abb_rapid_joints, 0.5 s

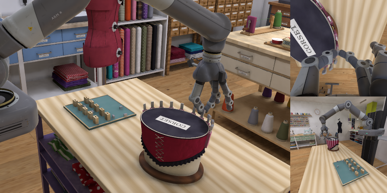R joints 23 49 -4 70 -18 74 -39, 667 -294 1004, -2 0 -100, 99 -16 -2, 2, tips 0 -15 175, 30 95 176, 0 10 178, -30 95 176. Torso joints 820. Base. Camera -201 -898 1520, 63 65 -42, 73 -68 4
MoveAbsJ [23.1,48.6,-4.4,69.7,-17.6,74.3,-39.1], vmax, fine, tool0;
g_MoveTo 1.7;
Set_thumb [0.0,-15.5,175.0];
Set_index [30.3,94.7,176.2];
Set_middle [0.0,9.5,177.6];
Set_ring [-30.3,95.2,176.3];
Set_torso [820.1];
Set_base [0.0,0.0,0.0];

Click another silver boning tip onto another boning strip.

MoveAbsJ [23.2,49.3,-4.3,70.2,-17.2,73.0,-38.7], vmax, fine, tool0;
g_MoveTo 0.0;
Set_thumb [0.0,0.4,168.3];
Set_index [30.3,94.6,176.3];
Set_middle [0.0,-14.6,165.1];
Set_ring [-30.3,94.9,176.5];
